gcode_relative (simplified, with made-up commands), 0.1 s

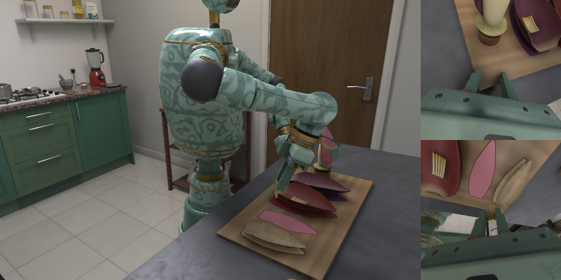R 255 -456 141, -37 -2 -93, 8 -100 -1, 21. L 365 -71 27, 34 -55 -76, -85 -53 0, 40. Base. Camera 177 -1156 512, -14 93 -34, 99 13 -4

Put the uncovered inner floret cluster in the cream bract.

T1 G91 G1 X-5.4 Y-8.4 Z-2.7 A-0.1 B1.2 C-4.0 S19.4
